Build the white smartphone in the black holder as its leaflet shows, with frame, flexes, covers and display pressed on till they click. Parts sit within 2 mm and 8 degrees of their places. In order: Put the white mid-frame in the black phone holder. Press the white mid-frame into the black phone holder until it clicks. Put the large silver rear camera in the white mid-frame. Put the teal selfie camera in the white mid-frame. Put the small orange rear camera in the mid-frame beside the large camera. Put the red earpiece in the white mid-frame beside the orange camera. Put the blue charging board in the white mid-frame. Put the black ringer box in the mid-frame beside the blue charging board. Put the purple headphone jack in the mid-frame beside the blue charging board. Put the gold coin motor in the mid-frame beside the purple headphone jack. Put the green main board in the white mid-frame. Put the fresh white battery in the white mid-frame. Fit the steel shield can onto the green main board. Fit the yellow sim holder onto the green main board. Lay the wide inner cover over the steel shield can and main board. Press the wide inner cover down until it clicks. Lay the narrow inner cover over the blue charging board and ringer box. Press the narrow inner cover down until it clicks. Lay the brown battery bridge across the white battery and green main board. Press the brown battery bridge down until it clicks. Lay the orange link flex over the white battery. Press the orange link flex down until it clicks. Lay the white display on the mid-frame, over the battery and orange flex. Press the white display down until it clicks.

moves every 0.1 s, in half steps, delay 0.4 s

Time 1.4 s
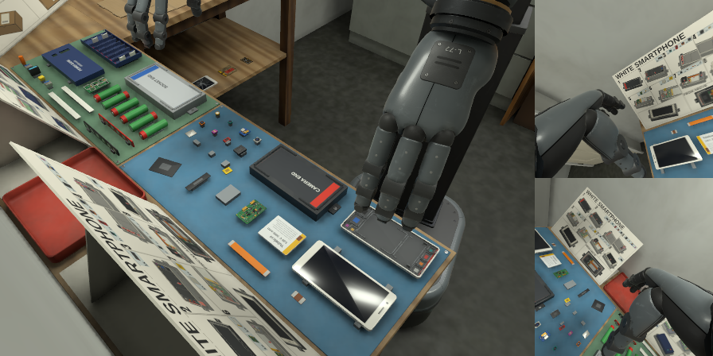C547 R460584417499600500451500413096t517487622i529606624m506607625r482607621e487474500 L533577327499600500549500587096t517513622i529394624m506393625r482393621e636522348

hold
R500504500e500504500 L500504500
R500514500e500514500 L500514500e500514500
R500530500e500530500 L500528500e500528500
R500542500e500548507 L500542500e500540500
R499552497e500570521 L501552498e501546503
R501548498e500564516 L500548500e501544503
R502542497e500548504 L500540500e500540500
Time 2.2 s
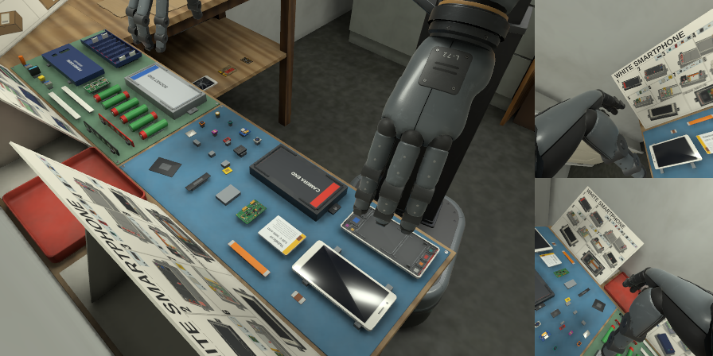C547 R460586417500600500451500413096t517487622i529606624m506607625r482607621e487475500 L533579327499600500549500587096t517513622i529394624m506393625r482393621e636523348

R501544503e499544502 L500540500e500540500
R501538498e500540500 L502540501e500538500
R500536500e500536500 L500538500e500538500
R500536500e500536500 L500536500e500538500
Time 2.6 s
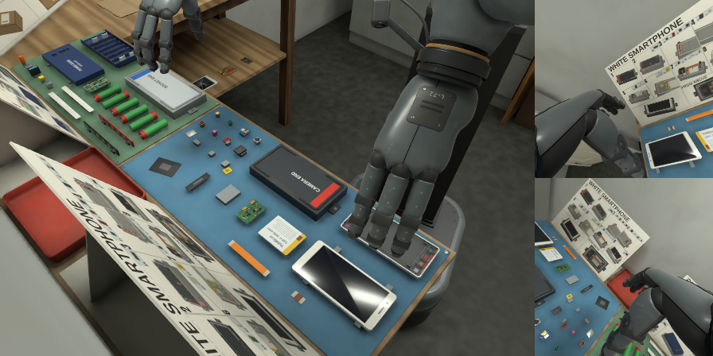C547 R460597417500600500451500413096t517487622i529606623m506607625r482607621e487488503 L533589327499600500549500587096t517513622i529394624m506393625r482393621e636533348

R500538500e500540500 L500538500e500538500
R500538500e500538500 L500536500e501538498
R500538500e501538498 L500538500e501540498
R500534500e501522487 L500532500e501540498
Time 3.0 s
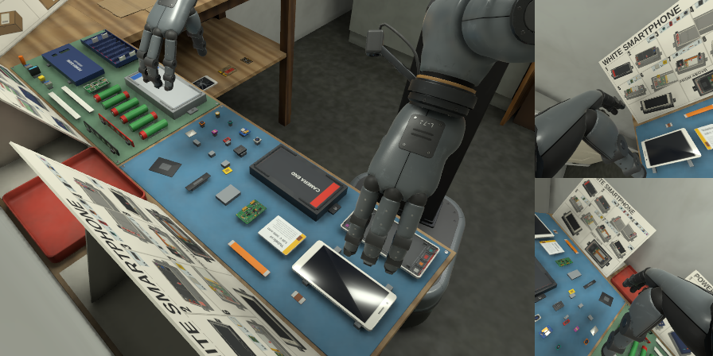C547 R460605417500600500451500413096t517487622i529606623m506607625r482607621e487496503 L533598327499600500549500587096t517513622i529394624m506393625r482393621e636541348

R500522500e500502477 L502522501e501530498
hold
L501500498
hold
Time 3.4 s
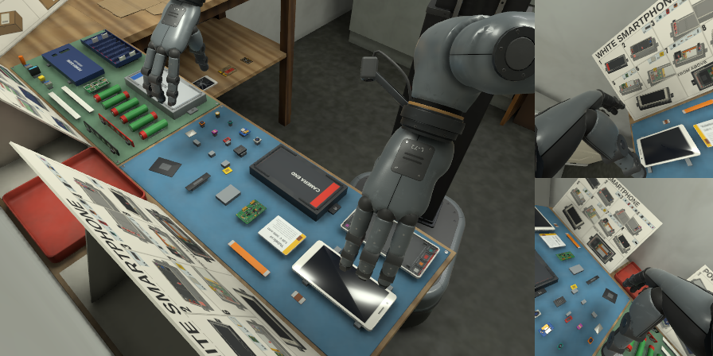C547 R460614417500600500451500413096t517487622i529606623m506607625r482607621e487505503 L533606327499600500549500587096t517513622i529394624m506393625r482393621e636550348

hold
hold
hold
Lr500504501
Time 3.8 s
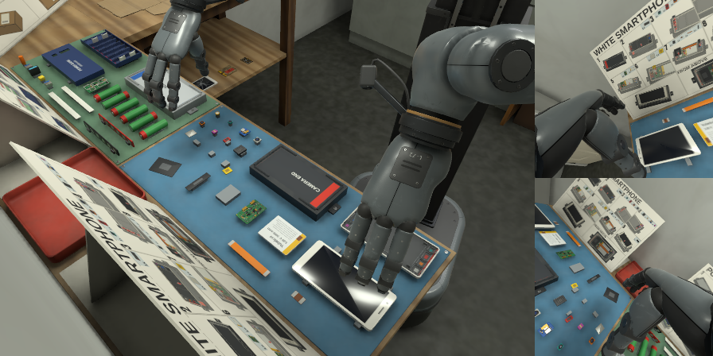C547 R460615417499600500451500413096t517487622i529606623m506607625r482607621e487505500 L533608326499600500549500587096t517513622i529394623m506393625r482393621e636553347

Lr502523500
R502500501 Lr505557482
Lr505561457
Lr503542450
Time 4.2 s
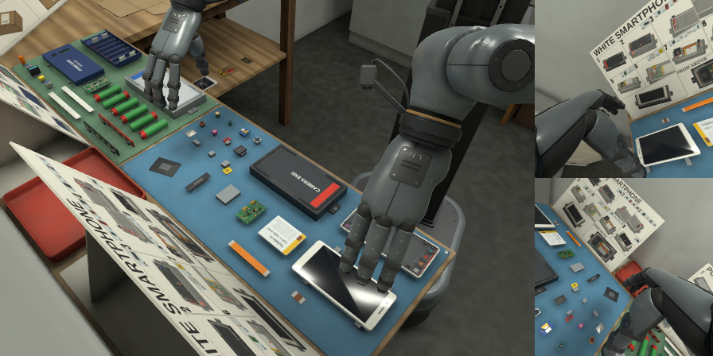C547 R460616417500600500451500413096t517487622i529606623m506607625r482607621e487505500 L533608327499600500549500587096t517513622i529394623m506393625r482393621e636553348

hold
Lr500502486
Lr500500494
Lr500499496
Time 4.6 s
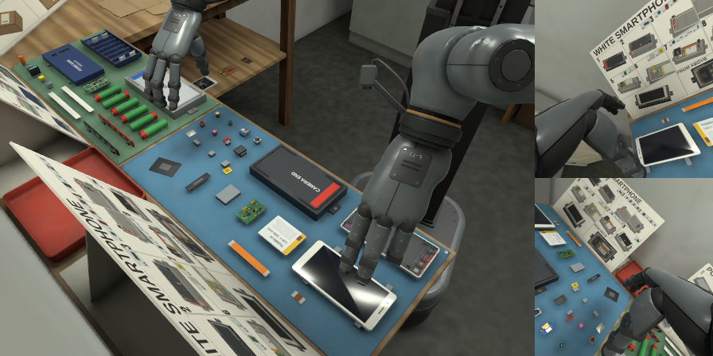C547 R460616417499600500451500413096t517487622i529606623m506607625r482607621e487505500 L533608327499600500549500587096t517513622i529394624m506393625r487455594e636553348

Rm500491501r500497501
Rm500466493r502477499
Ri500499500m500444472r505443481
Rm500449457r505439456
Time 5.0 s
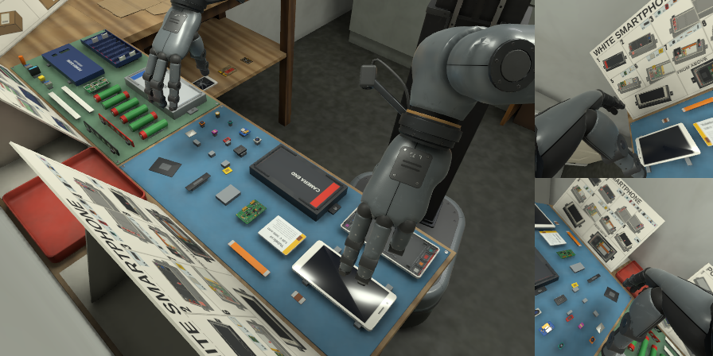C547 R460616417499600500451500413096t517487622i529606623m506607625r482607621e487505500 L533608327499600500549500587096t517513622i529394623m506393625r487461569e636553348

Rm500471461r503459450
hold
Rm500497492
Rm500499495r500500494
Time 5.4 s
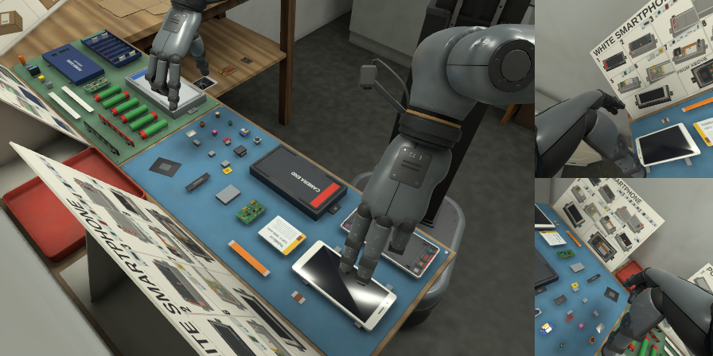C547 R460616417500600500451500413080t517487622i529605624m506562610r486566614e487505500 L533608327499600500549500587096t517513622i529394624m506393625r487460567e636553348

R498500499497498501500t500504501i499491501 L501502503t500496501i500503501m500504500
R500508493495488501500t500509502i499486502e503546534 L506510510500502500500i500504501m500505500
R499514486490478501500t500511502i499484498m500500499e506570550 L516522521500506500500t500496501m500505500
R500518484486470501500t500512500i499487492 L526538536500508500500t500495501i499506500m500505500
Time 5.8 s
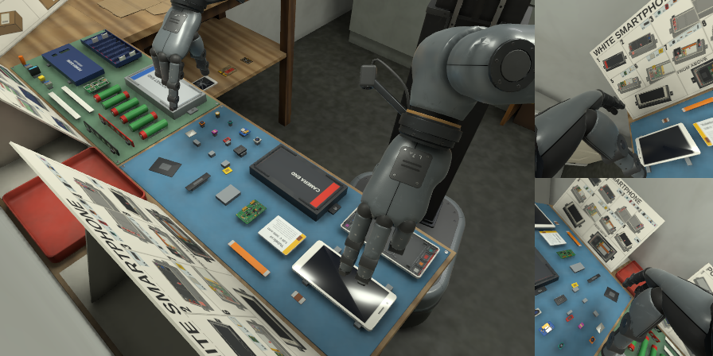C547 R460616417499600500451500413071t517487622i529605624m506544579r487540570e487505500 L533608327499600500549500587096t517513622i529394624m506393625r487460567e636553348

R499520481486468501500t500511496i499488487 L533552547500510500500i500503500m500501500
R500522479486468501500t500510492i499489487 L539562553497514501500t500489502i500504501m500504500r500500498
R499520478485470503500t500512485i499490491 L540564555497514501500t500498500i500501500r500500499
R498522483486470501500t500511487i499490496 L541566556500514500500t500493501i500505501m500504500r500500499e541528517
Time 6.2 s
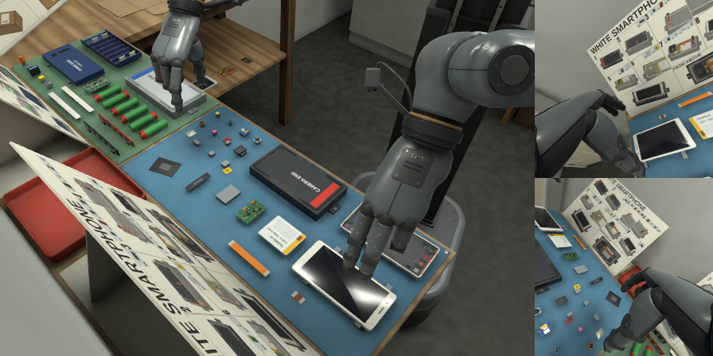C547 R460618415499600495461495408053t517497624i527589624m506544575r487540567e487513506 L535611330499600500551501586094t517509623i529398625m506398625r487460567e638554348

R498522483486470501500t500510491i499491499 L540564555500514500500t500503499i500499499m500501500
R498520483486468501500t500510497i499489500 L534564550500514500500i500499499r500500501
R499520481486468501500t500511499i500495500 L525558537500510500500
R498522480486470501500t500511500i500495500 L515546518500506500500
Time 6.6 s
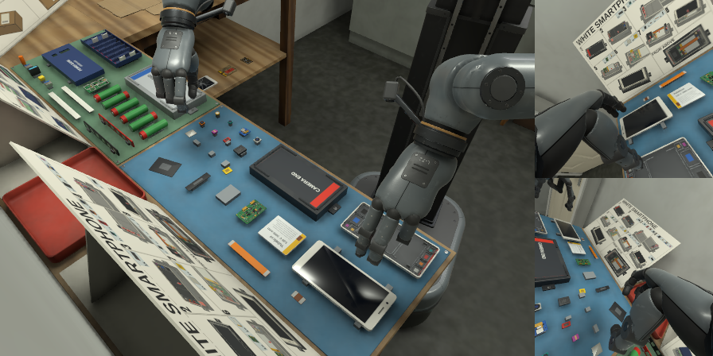C547 R459622411501599484484484403031t517512613i526575609m506544575r487540567e488527509 L543624341499600498559502581083t517502624i528403625m506402625r487460566e646559350

R498522480486470501500 L506532506
R498520483487472502500t500497499i499496498m500500499r500500499 L502516501i500500501
R498516487490478501500t500494500i500499500
R500508493495488501500t500500499
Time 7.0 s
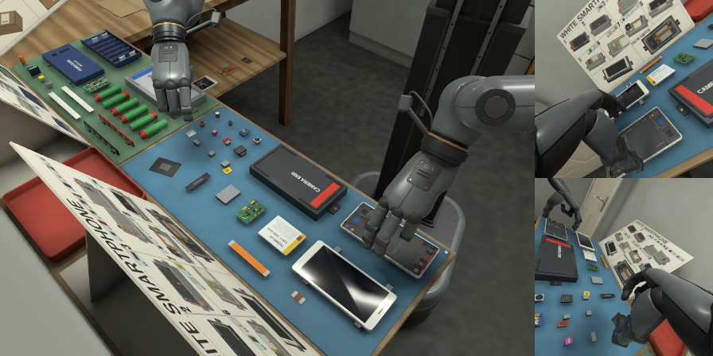C547 R459627406505597474507474404014t517524608i526564609m506544575r487540567e488539507 L550637351499600498566502575084t517504624i528403624m506403625r487460567e652564353

Rt500503500
R500498500500500500500m500500501
Ri500498499
Rt501507497i500492496m500500498r500500498
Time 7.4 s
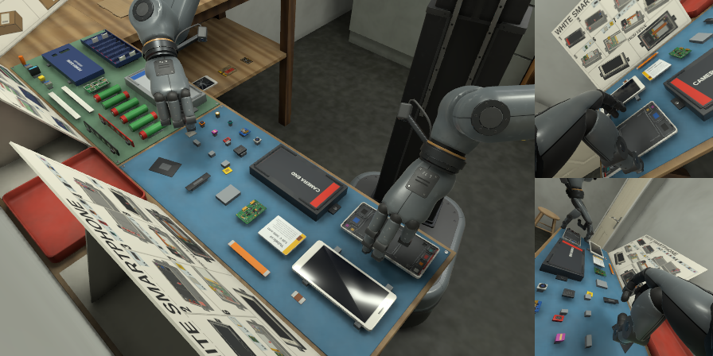C547 R459631403509594467525466409012t517524607i525561608m506544574r487540566e487549501 L550640351498600498566502575085t517504623i528402625m506403625r487460567e652566354

Rt500502500i500501500m500501500r500500501 L500502500
Rm500500501r500500501 L500510500
Rm500500501 L499516502498502499500
Ri500502501 L499516502
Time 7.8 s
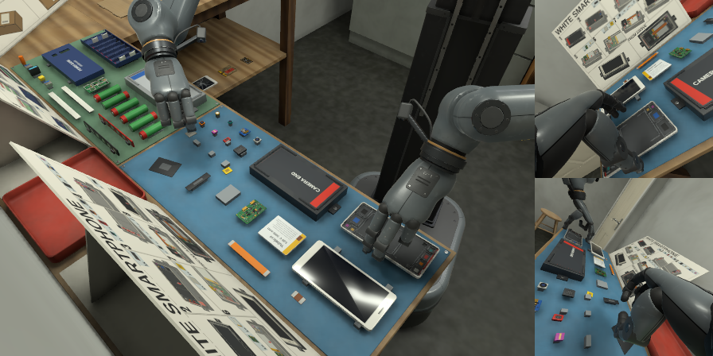C547 R459630403509594467526466410008t517528607i525561608m506544575r487540566e487549501 L550640351498600498566502575085t517504623i528403625m506403625r487460567e652565354

L499512502
L502508501
hold
hold
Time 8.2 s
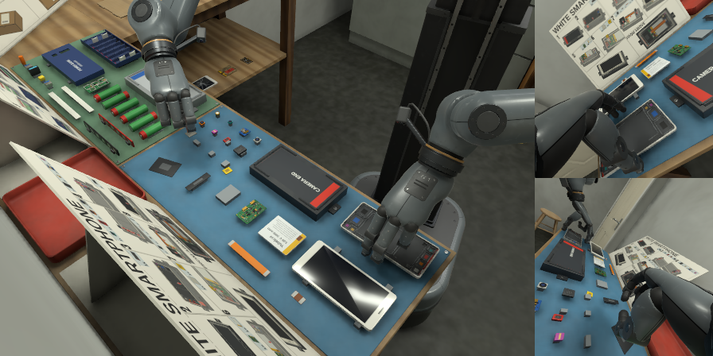C547 R459630403509594467526466410006t517530607i525562609m506544575r487540567e487549501 L550642351499600498567502574085t517504623i528403625m506403625r487460567e652566355

hold
Lt500496500i500502500m500504500
Lt500490500i499508499m500510500
Lt500488500i499510499m500512500
Lt500489500i499510500m500511500
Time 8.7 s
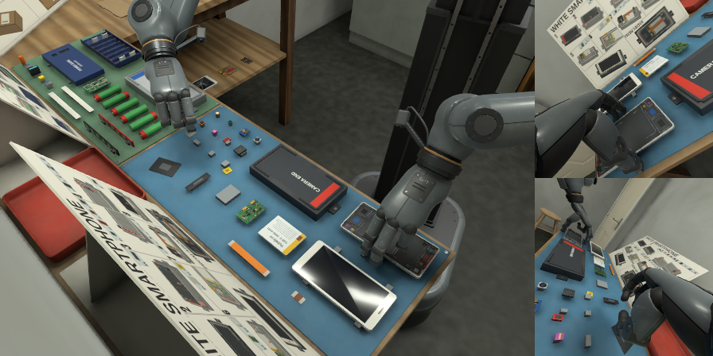C547 R459630403509594467526466410007t517530607i525562609m506544575r487540567e487549501 L550644351499600498567503574085t517504623i528403625m506403625r487460567e652567355

Lt500499500i500499500m500501500
Lt500494501i500500501m500501500r500500499
Lt500489501i500502501m500503500r500500497
Lt500488500i500504500m500505499
L500496500i500505500r500500497
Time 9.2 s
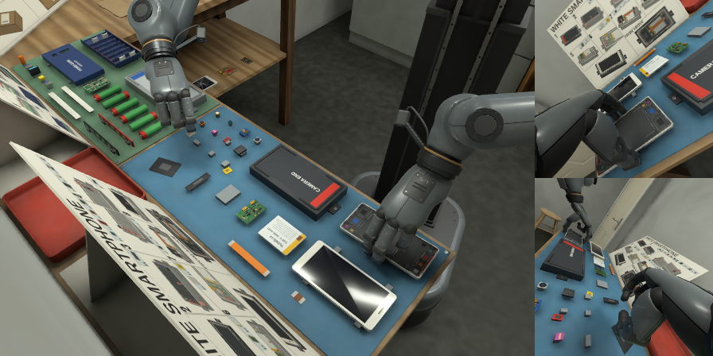C547 R459630403509594467526466410007t517530607i525562609m506544575r487540567e487549501 L550644351499600498567503574069t517497623i527411625m506412625r487460567e652567355

L500480500r500500497
L494464503r500500497
L481454517r500500497
L463458532e472504500
L443476550500502500500t501490500r500500497e447518511
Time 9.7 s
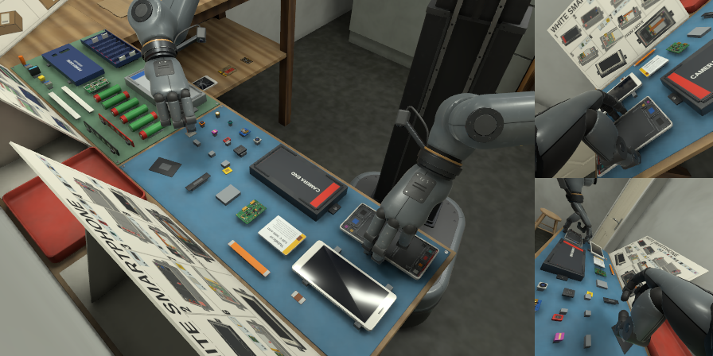C547 R459630403509594467526466410007t517530607i525562609m506544575r487540567e487549501 L550644351499600497567503574069t517495624i528410625m506410624r487460564e652567355

L429494563500502500500e426516512
L420498569500502500500e402496505
L418500570500502500500r500499498e389474500
L418498570e383460506
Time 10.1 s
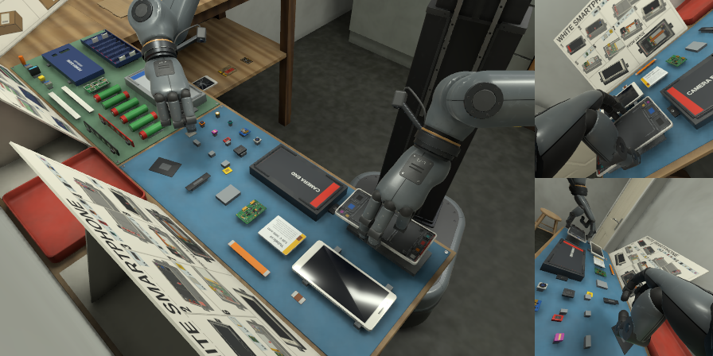C547 R459630403509594467526466410007t517530607i525562609m506544575r487540567e487549501 L546635354499600498567503574069t516495623i528410625m506410624r487460560e649565354

L421498568500502500500e386458517
L431498559r500498499e401460523
L445502547e420466525
L467512529e448478521
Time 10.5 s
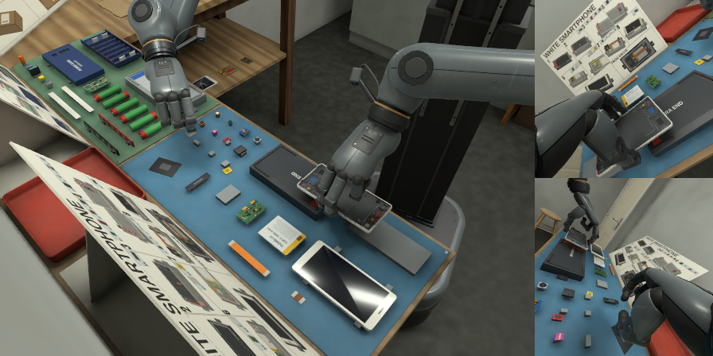C547 R459630403509594467526466410007t517530607i525562609m506544575r487540567e487549501 L530634369499600498568502573069t517495624i528410625m506410624r487460558e629565355

L485520514e475494515
L495514504
hold
L502498501499502502500
